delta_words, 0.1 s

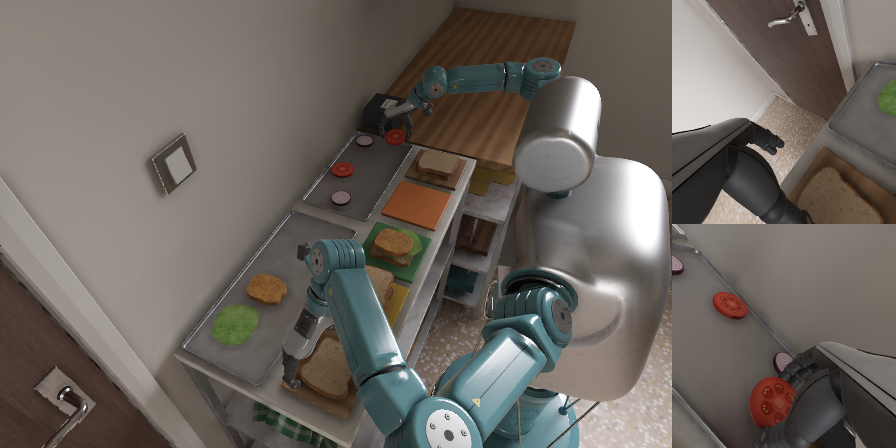R 159 813 1194, 0 100 0, -94 0 34, 65, tips 15 5 124, 21 85 126, 4 85 126. L -72 726 388, 12 98 16, 62 -20 76, 96, tips 15 12 123, 21 -105 124, 4 -106 125. Base. Camera 864, -3 71 70, 100 4 0

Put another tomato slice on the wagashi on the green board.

R left 1 up 8 near 11 tipaway 0 close 15t500505500i500497500m500498500 L right 0t500500500i500500500m500500500
